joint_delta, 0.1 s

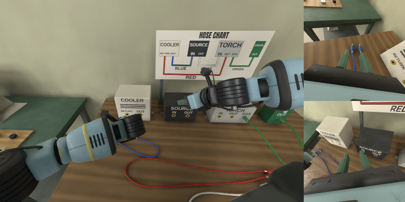R joints -17 119 28 131 -134 39 78, 515 -291 1079, 76 16 -64, 20 -98 0, 32. L joints 92 2 -90 81 -153 113 113, 568 52 951, 58 54 -61, 68 -74 0, 32. Torso joints 463. Base. Head -19 37. Camera 160 -28 1395, 76 -25 -60, -32 -95 0

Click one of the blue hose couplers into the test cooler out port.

R499500500500499500500500 L504463459413552469564500 B500500500
